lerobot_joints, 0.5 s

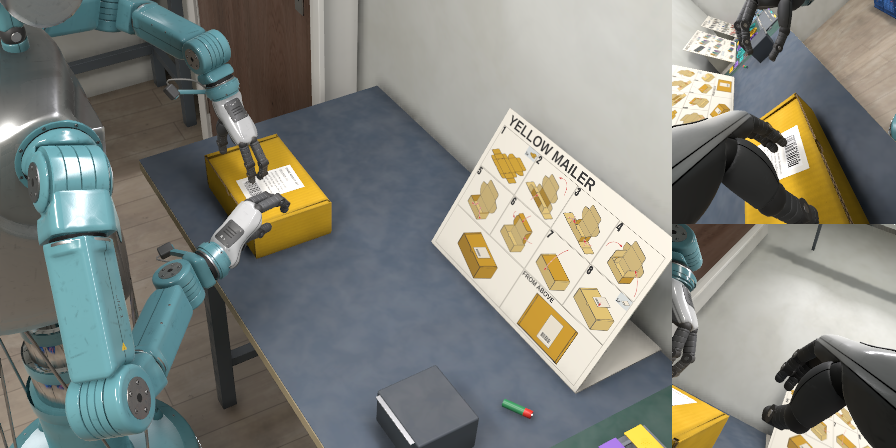R joints -12 48 -39 131 92 38 -58, 386 -149 162, 78 39 -48, 53 -1 85, 32, tips 15 23 125, 21 71 125, 4 71 125. L joints 72 39 -80 113 69 -62 -4, 417 74 118, 1 14 -99, -26 96 13, 83, tips 15 2 125, 21 -95 126, 3 -98 125. Torso joints 330. Base. Camera -74 -1271 1214, 35 66 -66, 89 -46 0
{"right_j1.pos": -11.9, "right_j2.pos": 48.4, "right_j3.pos": -38.7, "right_j4.pos": 131.3, "right_j5.pos": 91.8, "right_j6.pos": 38.3, "right_j7.pos": -58.4, "right_grip.pos": 34, "right_thumb_x.pos": 14.7, "right_thumb_y.pos": 23.4, "right_thumb_z.pos": 124.6, "right_index_x.pos": 21.4, "right_index_y.pos": 70.8, "right_index_z.pos": 125.1, "right_middle_x.pos": 3.8, "right_middle_y.pos": 70.9, "right_middle_z.pos": 125.1, "left_j1.pos": 71.5, "left_j2.pos": 38.9, "left_j3.pos": -80.5, "left_j4.pos": 112.9, "left_j5.pos": 69.1, "left_j6.pos": -61.9, "left_j7.pos": -3.6, "left_grip.pos": 87, "left_thumb_x.pos": 15.0, "left_thumb_y.pos": 1.8, "left_thumb_z.pos": 124.7, "left_index_x.pos": 21.2, "left_index_y.pos": -95.0, "left_index_z.pos": 126.0, "left_middle_x.pos": 3.4, "left_middle_y.pos": -97.9, "left_middle_z.pos": 125.3, "t1.pos": 329.8, "forward.pos": 0.0, "left.pos": 0.0, "turn_left.pos": 0.0}

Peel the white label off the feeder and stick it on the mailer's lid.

{"right_j1.pos": -12.6, "right_j2.pos": 49.9, "right_j3.pos": -37.5, "right_j4.pos": 132.6, "right_j5.pos": 93.1, "right_j6.pos": 38.5, "right_j7.pos": -58.4, "right_grip.pos": 83, "right_thumb_x.pos": 14.7, "right_thumb_y.pos": -0.8, "right_thumb_z.pos": 124.7, "right_index_x.pos": 21.5, "right_index_y.pos": 94.2, "right_index_z.pos": 125.2, "right_middle_x.pos": 3.7, "right_middle_y.pos": 94.6, "right_middle_z.pos": 125.2, "left_j1.pos": 71.1, "left_j2.pos": 55.0, "left_j3.pos": -72.6, "left_j4.pos": 121.2, "left_j5.pos": 72.3, "left_j6.pos": -58.9, "left_j7.pos": 5.4, "left_grip.pos": 86, "left_thumb_x.pos": 15.0, "left_thumb_y.pos": 1.7, "left_thumb_z.pos": 124.7, "left_index_x.pos": 21.2, "left_index_y.pos": -95.0, "left_index_z.pos": 125.0, "left_middle_x.pos": 4.3, "left_middle_y.pos": -95.4, "left_middle_z.pos": 125.3, "t1.pos": 330.0, "forward.pos": -0.1, "left.pos": 0.1, "turn_left.pos": 0.0}
